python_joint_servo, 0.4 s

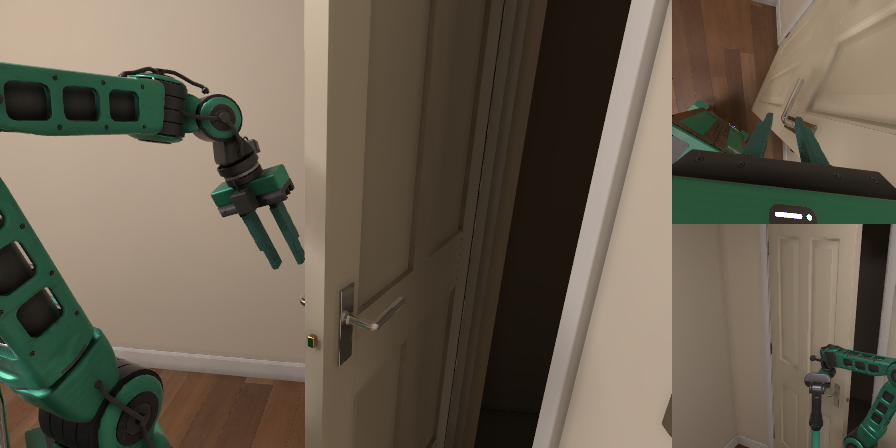R joints -28 -25 2 128 35 56 141, 588 -29 1097, 37 -16 -91, 52 -78 35, 41. Camera 192 -653 1424, 60 73 -33, 78 -63 2
arm.servo_j([-0.491, -0.442, 0.030, 2.241, 0.612, 0.980, 2.466])
arm.gripper.move(0.041)

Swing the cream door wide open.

arm.servo_j([-0.434, -0.704, -0.111, 2.242, 0.506, 1.152, 2.069])
arm.gripper.move(0.003)
